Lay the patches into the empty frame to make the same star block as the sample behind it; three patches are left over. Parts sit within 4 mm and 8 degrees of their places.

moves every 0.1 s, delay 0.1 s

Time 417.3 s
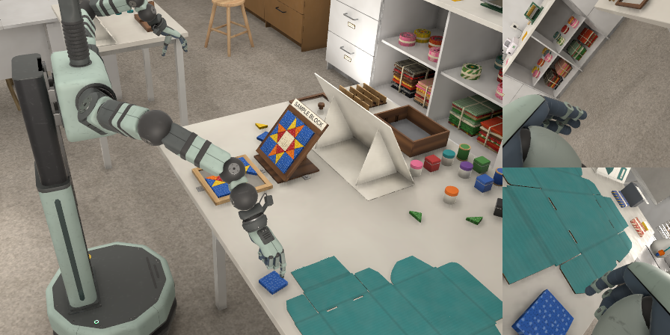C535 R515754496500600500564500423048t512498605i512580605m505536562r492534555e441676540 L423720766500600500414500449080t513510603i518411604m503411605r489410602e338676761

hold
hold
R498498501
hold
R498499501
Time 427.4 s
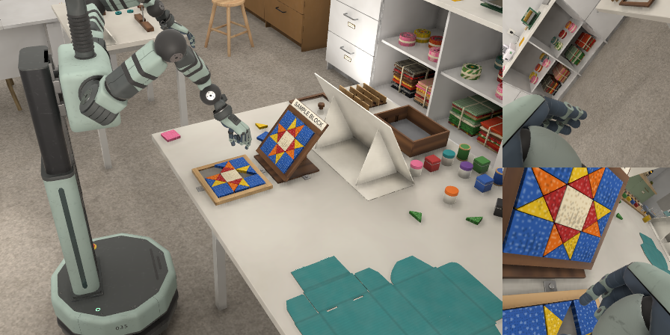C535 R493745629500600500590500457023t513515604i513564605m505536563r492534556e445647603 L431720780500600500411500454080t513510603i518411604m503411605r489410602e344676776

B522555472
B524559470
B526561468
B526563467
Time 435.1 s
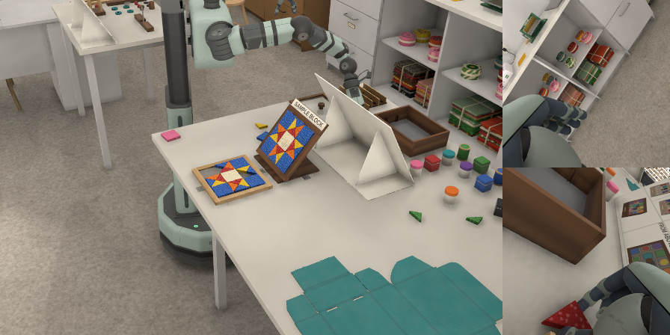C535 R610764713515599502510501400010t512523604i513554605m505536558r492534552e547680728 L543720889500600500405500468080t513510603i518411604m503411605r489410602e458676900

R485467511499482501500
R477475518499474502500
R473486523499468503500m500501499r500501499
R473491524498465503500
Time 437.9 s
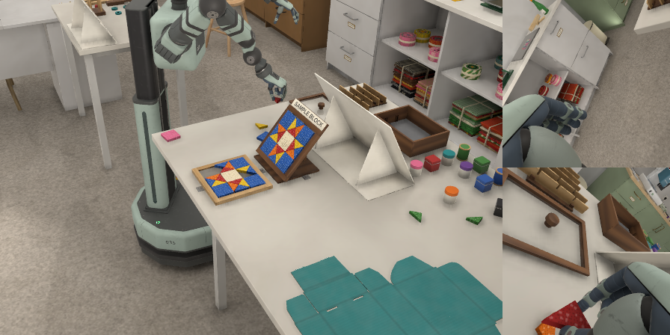C535 R519745706500600500598500480010t513523604i513554606m505537556r492535550e460644683 L541719850500600500400500503080t513510603i518411604m503411605r489410602e466676890

B463503448
B472502460
B482501475
B493500490
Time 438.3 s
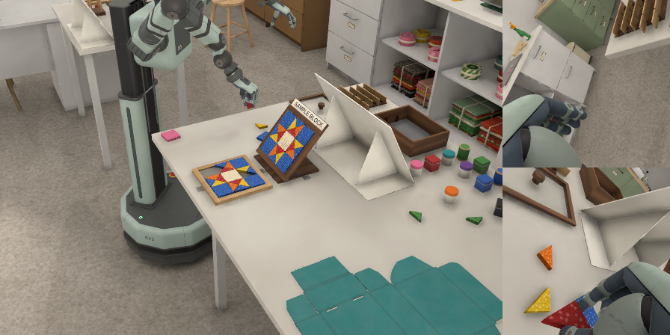C535 R499745698501600500595499468010t513523604i513554606m505537556r492535550e439644682 L537719838500600500401500515080t513510603i518411604m503411605r489410602e468676887

hold
hold
hold
hold
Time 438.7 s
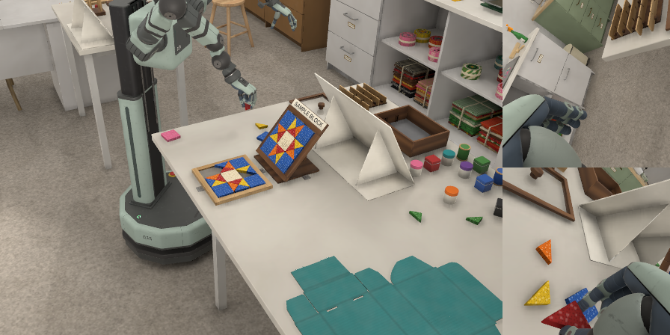C535 R499746697500600500595500468010t513523604i513554606m505537556r492535550e436644682 L538720837499600500401499516080t513510603i518411604m503411605r489410602e468676886

R496498498
R498501488500499500500
R499503475501497500500
R498505460502496500500
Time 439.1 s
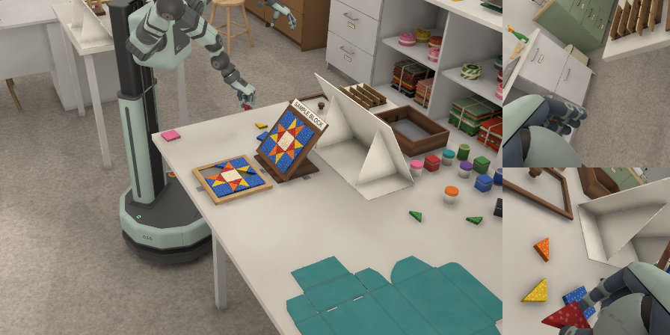C535 R498746695500600500595500469010t513523604i513554606m505537556r492535550e435645680 L537720837500600500401500516080t513510603i518411604m503411605r489410602e468676886

R496504450503494499500
R495505446503493499500 L498499499
R496505445503492499500t499505499i501493498
R497505445503492499500
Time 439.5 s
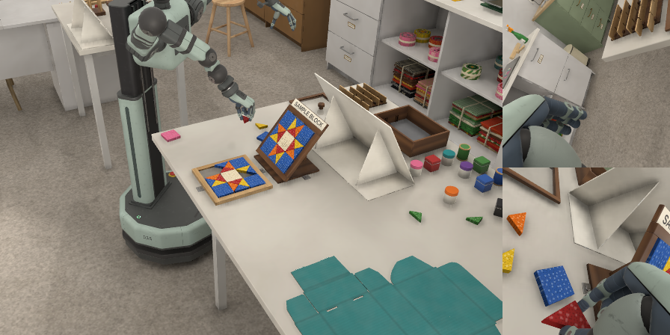C535 R497748671501600505598500479010t513523604i513554606m505537556r492535550e419654663 L537720837500600500401500516080t513510603i518411604m503411605r489410602e468676886

R497505445503492500500
R497505446503491500500
R496506446503491500500
R496506445503492499500
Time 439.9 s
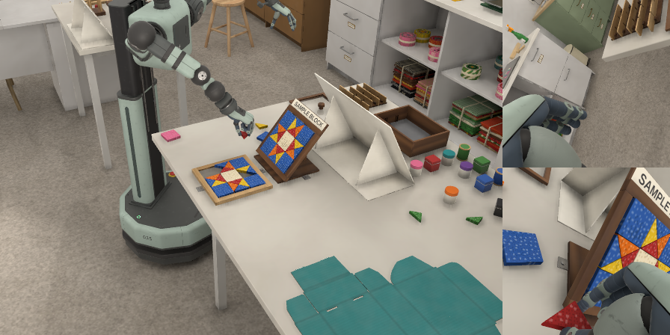C535 R496751651500600510600500491010t512522604i513553605m505537556r492535550e414661658 L537720837500600500401500516080t513510603i518411604m503411605r489410602e468676886

R496506445503492500500
R498505446503492500500
R498506448502493500500
R498509454502495500500t501506499i501495499
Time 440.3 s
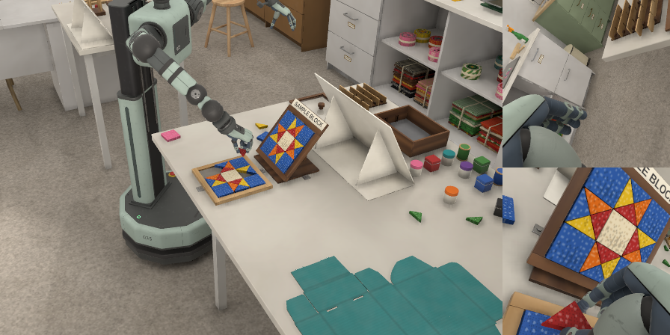C535 R494754625499599514600501504010t512522604i513553605m505537556r492535550e419674654 L537720837500600500401500516080t513510603i518411604m503411605r489410602e468676886

R498512463502496499500
R497516479
R497518493
R499511500499500500500
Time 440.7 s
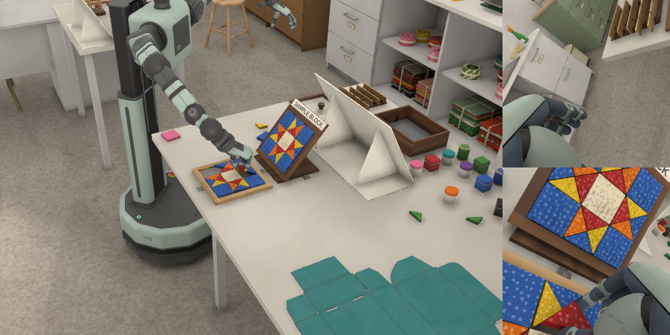C535 R493761615498599516600500508010t512523604i513554606m505537556r492535550e424687653 L537720836500600500401500516080t513510603i518411604m503411605r489410602e468676886

hold
hold
hold
hold
hold
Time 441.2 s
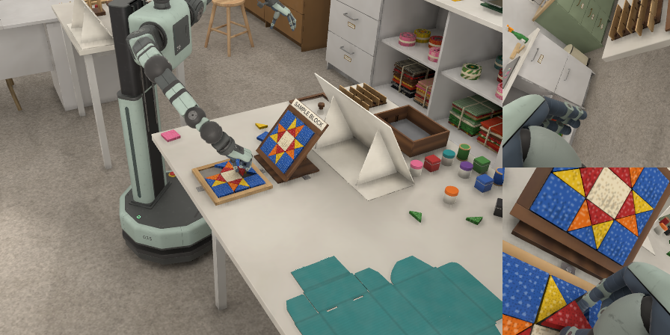C535 R494762615498599515600500508010t512523604i513554606m505537556r492535550e425688653 L537720837500600500401500516080t513510603i518411604m503411605r489410602e468676886

hold
R499498502
hold
hold
hold
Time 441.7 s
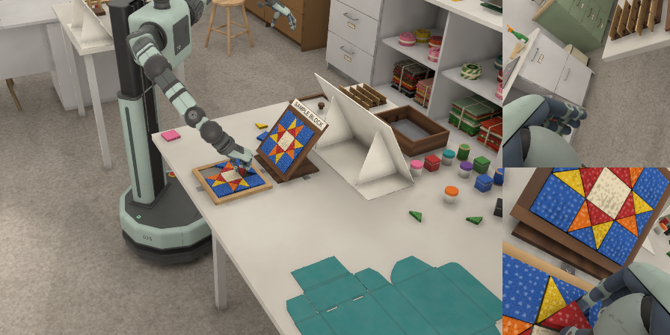C535 R494761615498599515600501508010t512523604i513554606m505537556r492535550e425687653 L537720837500600500401500516080t513510603i518411604m503411605r489410602e468676886

R502502499505500503500
R503505498510500506500
R501507499509500505500t502506499i501494498
R499504500
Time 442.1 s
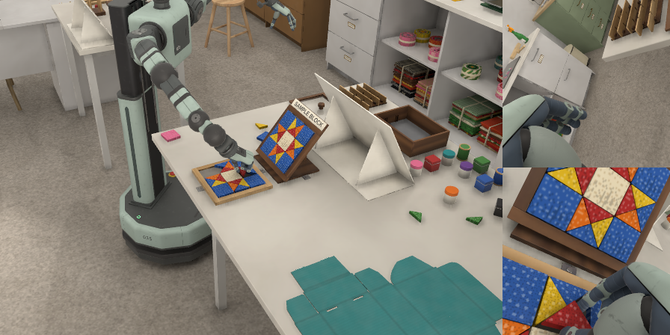C535 R495763615493597524600505509010t512523605i513554606m505537556r492535550e429695654 L537720837500600500401500516080t513510603i518411604m503411605r489410602e468676886

R498500501
R498501502
R498501502
hold
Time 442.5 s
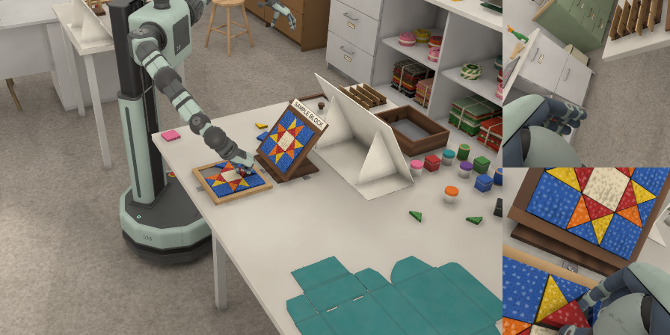C535 R494763614493596525599505508010t513523605i513554605m505537556r492535550e432700656 L537720837500600500401500516080t513510603i518411604m503411605r489410602e468676886

R498501502
R498502502
hold
hold
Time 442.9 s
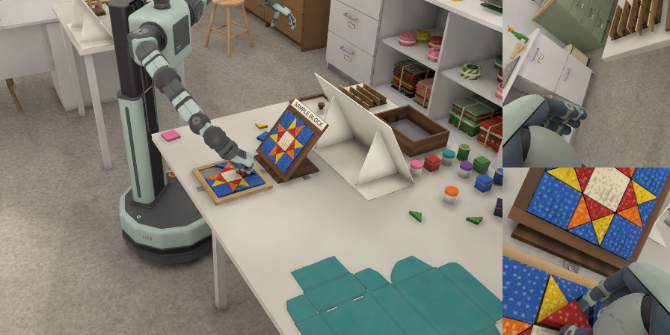C535 R494763615493596525599505509010t513523604i513554605m505537556r492535550e431699655 L537720837500600500401500516080t513510603i518411604m503411605r489410602e468676886

Rt500503499i500496499
R499501501t500501500i500499500
Rt500499500i500501500
hold
R498501502t500498500
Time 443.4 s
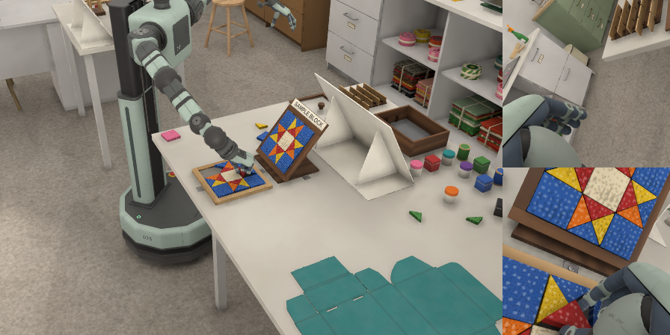C535 R494763614492596525599506509011t513523604i513556606m505537556r492535550e432699656 L537720837500600500401500516080t513510603i518411604m503411605r489410602e468676886

Ri500501500
Rt500494500i500504500
Rt500491500i500507499m500500502r500499502
Rt500490500m500499504r500499504
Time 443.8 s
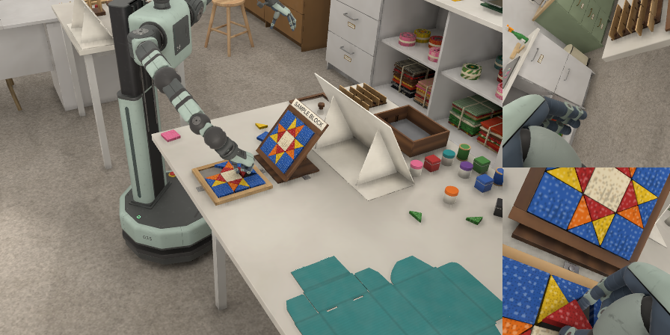C535 R494763615492596525599506509014t513521604i513559606m505537556r492535550e431699655 L537720837500600500401500516080t513510603i518411604m503411605r489410602e468676886

Rt500491500i500503500m500500505r500499504
R498500501t499494500m500500504r500500503
R498498501r500500502
R499496501t499497501
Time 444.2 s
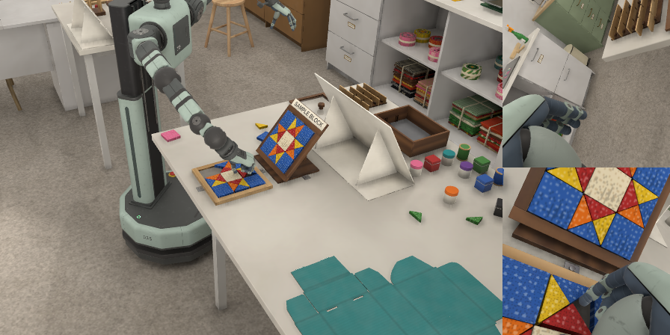C535 R494763615492596525599506509024t513513604i513563605m505537561r492534554e431699655 L537720837500600500401500516080t513510603i518411604m503411605r489410602e468676886

R499494501499500501500t500501501m500500501
R499494501496499502500t500504500
R499496500491498505500t500505500
R498498499487498508500
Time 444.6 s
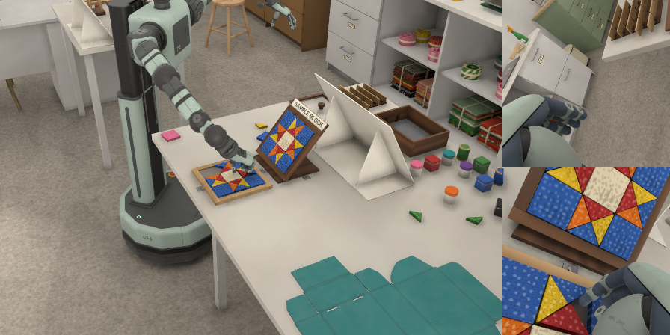C535 R494762614491597523599508509025t513512605i513563605m505537562r492534555e431696655 L537720837500600500401500516080t513510603i518411604m503411605r489410602e468676886

R498499498486498509500
R498500498487498508500
R498501498490499506500
R498502499494499504500
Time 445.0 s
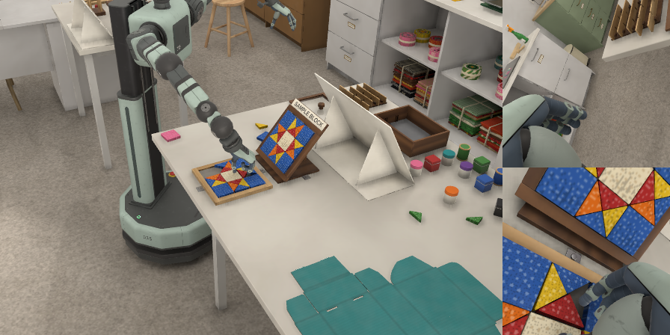C535 R493762613478597503597522509022t513516605i513563605m505537562r492534555e435685658 L537720837500600500401500516080t513510603i518411604m503411605r489410602e468676886

R498503500497499502500
R499504501498500501500
R499504501
R499502501
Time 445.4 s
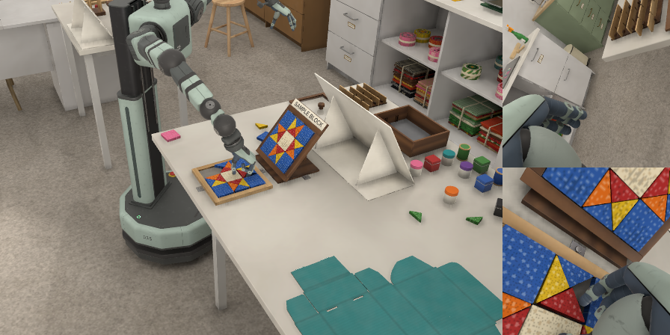C535 R493763612475597498596525508021t513516605i513563605m505537562r492534555e436684658 L537720837500600500401500516080t513510603i518411604m503411605r489410602e468676886

R499501501
R499502501
hold
R498502501
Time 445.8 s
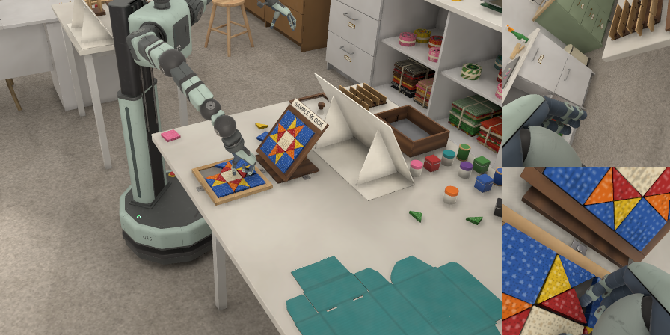C535 R493764612475597498596525508021t513516605i513562605m505537562r492534555e436685658 L537720837500600500401500516080t513510603i518411604m503411605r489410602e468676886

R497502501
R495502501
R494502502
R494502502i500501500
